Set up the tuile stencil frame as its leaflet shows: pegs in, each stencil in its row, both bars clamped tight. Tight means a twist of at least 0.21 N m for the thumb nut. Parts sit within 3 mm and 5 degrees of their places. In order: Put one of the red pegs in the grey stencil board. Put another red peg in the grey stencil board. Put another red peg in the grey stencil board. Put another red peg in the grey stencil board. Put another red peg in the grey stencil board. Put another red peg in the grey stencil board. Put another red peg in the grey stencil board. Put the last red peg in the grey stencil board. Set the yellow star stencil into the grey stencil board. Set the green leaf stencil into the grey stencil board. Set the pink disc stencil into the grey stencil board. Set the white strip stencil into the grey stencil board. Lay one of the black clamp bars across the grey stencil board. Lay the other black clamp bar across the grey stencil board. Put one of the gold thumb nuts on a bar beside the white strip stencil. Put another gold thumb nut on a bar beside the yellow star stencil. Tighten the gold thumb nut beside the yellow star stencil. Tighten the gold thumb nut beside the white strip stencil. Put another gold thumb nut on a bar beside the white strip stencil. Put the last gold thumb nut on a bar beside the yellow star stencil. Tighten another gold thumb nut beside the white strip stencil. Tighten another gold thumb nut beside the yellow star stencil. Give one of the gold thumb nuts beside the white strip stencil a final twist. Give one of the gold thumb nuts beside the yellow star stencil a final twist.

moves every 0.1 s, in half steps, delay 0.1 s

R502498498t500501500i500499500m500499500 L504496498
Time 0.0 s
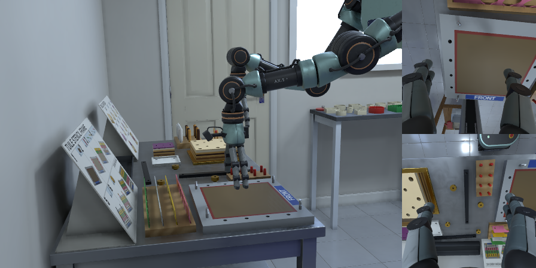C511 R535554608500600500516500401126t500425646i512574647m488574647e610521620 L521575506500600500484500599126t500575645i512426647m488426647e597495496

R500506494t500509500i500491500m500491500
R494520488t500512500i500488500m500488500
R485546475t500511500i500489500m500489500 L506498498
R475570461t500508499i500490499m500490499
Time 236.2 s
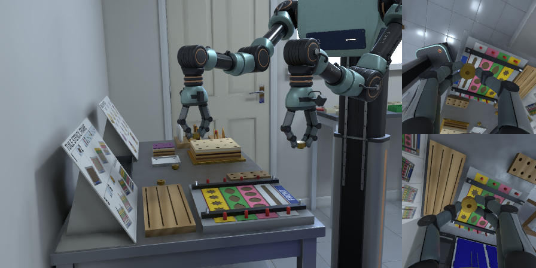C511 R495554550500600500585500553020t500479645i512517646m488516646e550498608 L565554504500600500409500458021t500519645i512482646m488481646e625519551

R504542502e496536498 L502544502e500540496
R504540502e496536498 L502540502e498540496
R502538502e496534498 L502536502e498540496
R502540504e496536498 L502540502e498540496
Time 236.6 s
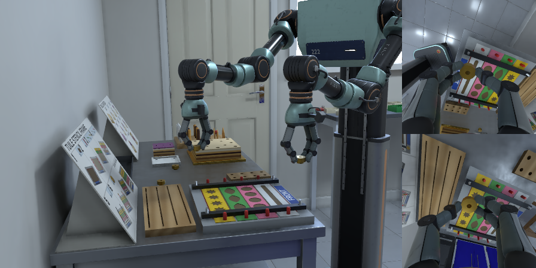C511 R495564550500600500585500553020t500479645i512517646m488516646e550507608 L565564504500600500409500458021t500519645i512482646m488481646e626528551

R502540504e496536498 L502540502e498542496
R502538502e496536498 L502538502e498540496
R504540502e496536498 L502542502e498542496
R504540502e496536498 L502540502e498540496
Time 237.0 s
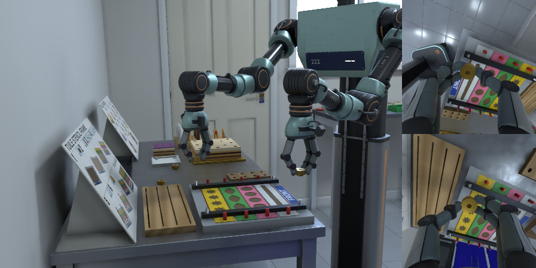C511 R495573550500600500585500553020t500479645i512517646m488516646e550516608 L565573504500600500409500458021t500519645i512482646m488481646e626538551

R504534502e496536498 L502534502e498538496
R502522502e496532498 L502522500e494534494
R502508502 L502510500
hold
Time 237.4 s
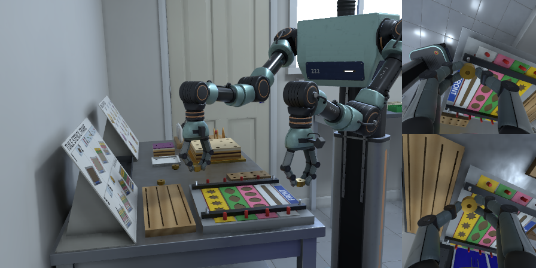C511 R495580550500600500585500553020t500479645i512517646m488516646e550525608 L565580504500600500409500458021t500519645i512482646m488481646e625546551

hold
hold
hold
R500514514 L504516500
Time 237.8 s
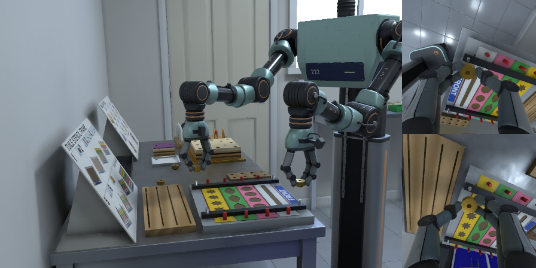C511 R495580550500600500585500553020t500479645i512517646m488516646e550526608 L565580504500600500409500458021t500519645i512482646m488481646e625547551

R495530524500502500500 L504532496
R495540522 L502538498
R498536514500502500500 L502534500
R502522508 L502522500
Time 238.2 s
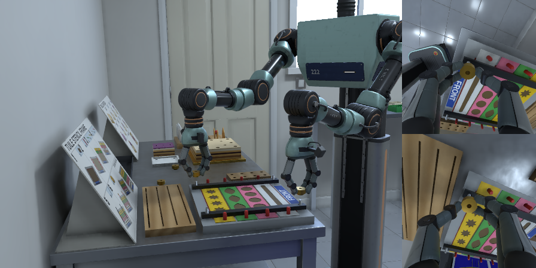C511 R494586553500600500585500552020t500479645i512517646m488516646e550528610 L565586504500600500409500458021t500519645i512482646m488481646e627548551

hold
hold
hold
hold
R502498502 L502500502500502500500
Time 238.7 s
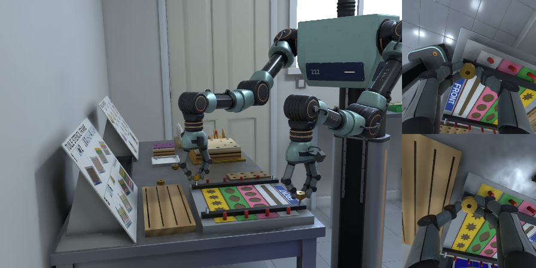C511 R494588554500600500585500552020t500479645i512517646m488516646e550529611 L566588503500600500409500458021t500519645i512482646m488481646e627548551

R502500502
R502504502 L502504502
R502508502 L502508502
R502508502 L504510502
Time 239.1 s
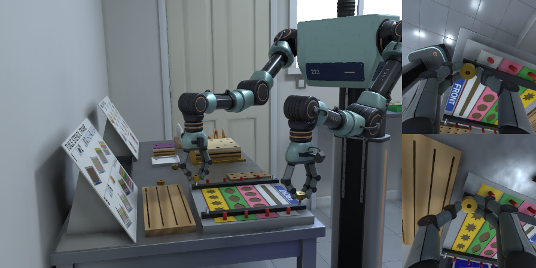C511 R494589554500600500585500552020t500479645i512517646m488516646e550529611 L566589503500600500409500459021t500519645i512482646m488481646e627548551

R502508502 L502510500
R504508502 L502510502
R504506502 L502506502
R504504502 L502504502
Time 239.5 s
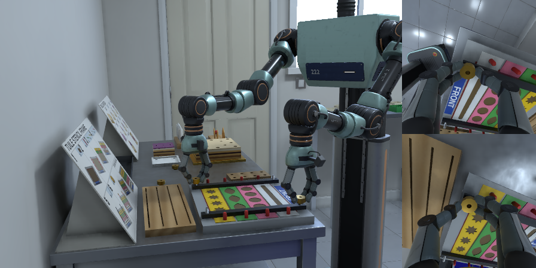C511 R494592553500600500585500552020t500479645i512517646m488516646e550528611 L566591503500600500409500459021t500519645i512482646m488481646e628549551

hold
L502502502
hold
R502502502500514500500t500515494i500487495m500487495 L502502502500514500500t500484493i500511496m500513495
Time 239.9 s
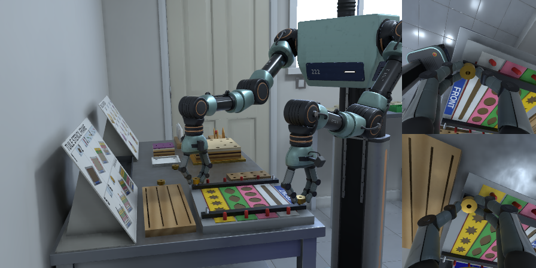C511 R494592553500600500585500552020t500479645i512517646m488516646e549528611 L566592503500600500409500459021t500519645i512482646m488481646e628549551

R502502502500554500500t500516494 L502502502500554500500
R502502502500594500500 L502502504500594498500t500483493
R502502502500612500500t500517494i500487495m500486495 L502502504500612498500t500482492i500512495m500514495
R502502504500616500500 L502502504502616500500i500513495
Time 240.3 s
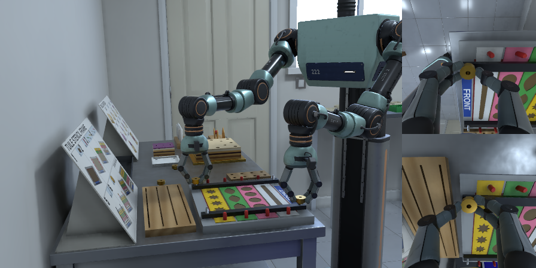C511 R494592553500600500600500510020t500479645i512517646m488516646e549528611 L566592504500600499400500502020t500519645i512482646m488481646e628549551

R502502504500618500500 L504502504502618500500t500481492m500515495
R502502504500618500500 L504502504500618500500t500481491i500514495
R502502504500616500500 L504502504500616500500t500480491m500516494
R502502504500616500500 L504502504500616500500
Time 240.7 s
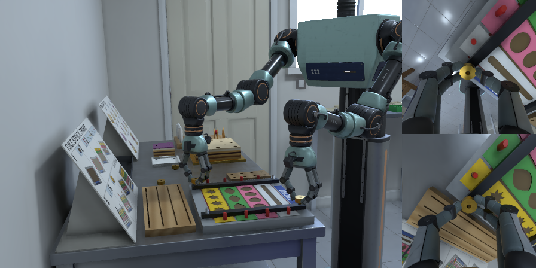C511 R493592553500600500574500433020t500479645i512517646m488516646e549528611 L566592504500600500434500575020t500518644i512482646m488481646e628549552

R502502504500616500500 L504502502500616500500
R502502504500618500500 L504502502500618498500
R502504504500614498500 L506502502500616498500
R502502504500614498500 L504502500500616500500
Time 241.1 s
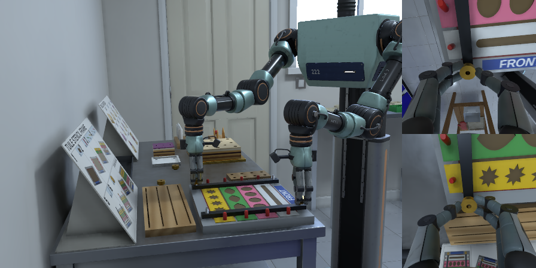C511 R493592554499600500501500400020t500479645i512517646m488516646e549528611 L566592504500600499511501599020t500518644i512482646m488481646e628549552

R504502506500616500500 L504502500502616500500
R504504504500618500500 L504502500502618500500
R504504504500616500500 L504502500500616498500
R504502504500616500500 L504502500500616500500
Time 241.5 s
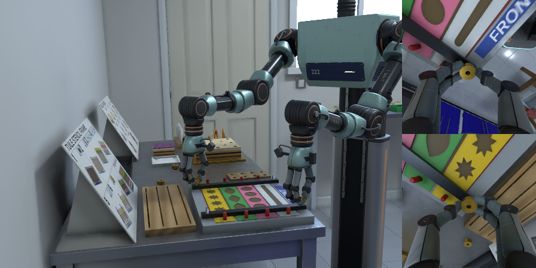C511 R493592554500600500427500431020t500479645i512517646m488516646e549528611 L566592504500600500581500559020t500518644i512482646m488481646e628549552

R504502504500616500500t500516494i500488496m500487495 L504502500500616500500
R504504504500618498500 L502502498500618500500
R504504504500618498500 L502502500500618498500
R504502502500618500500 L502502500500618498500
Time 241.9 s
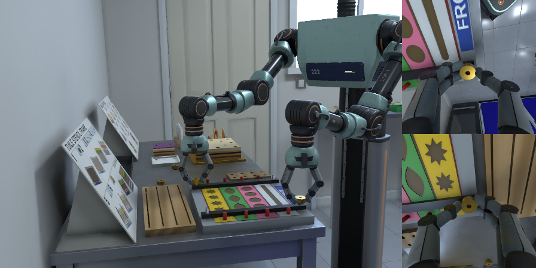C511 R494592554500600500400500507020t500479645i512517646m488516646e550529611 L567592504500600500598500480020t500518644i512482646m488481646e629549552

R504504502500616500500 L502502500500616500500
R504504502500616500500 L500502500500616500500
R504502502500616500500 L500502500500614498500
R504502502500618500500 L500502500500618498500
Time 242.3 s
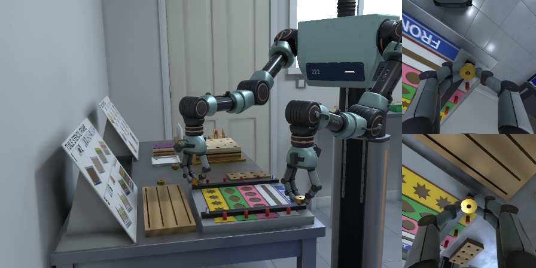C511 R494592554500600500437500578020t500479645i512517646m488516646e550529611 L566592503500600500553500415020t500518644i512482646m488481646e629549551

R504504502500618498500 L500502502500618500500
R504504502500618498500 L500502502500618500500
R504502502500616500500 L500502502500616500500
R502502502500602500500 L500502502500604500500
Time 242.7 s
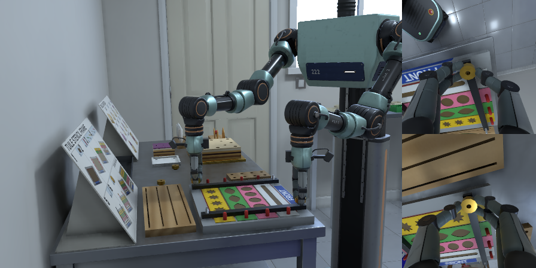C511 R494592554500600500516500599020t500479645i512517646m488516646e549528611 L566592503500600500472500404020t500518644i512482646m488481646e628549551

R502504502500562500500 L502502502500562500500
L502502502
L502502502500504498500
hold
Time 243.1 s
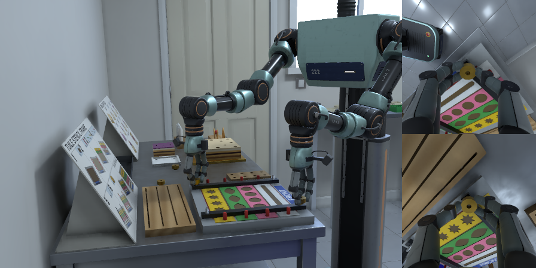C511 R494592553500600500551500586020t500479645i512517646m488516646e550528611 L566592503500600500439500421020t500518644i512482646m488481646e628549551

hold
R502498502 L500498500
hold
hold
